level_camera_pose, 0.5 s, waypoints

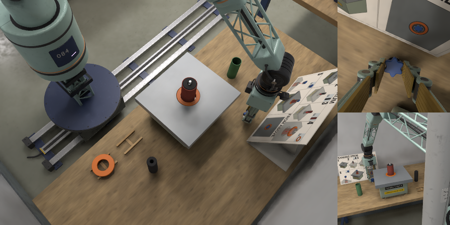R 342 1069 485, 0 100 0, -43 0 -90, 39. Camera 1113, 0 91 42, 100 0 0
R585767371500600500457500410039

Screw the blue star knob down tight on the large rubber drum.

R585741371500600500515500401030
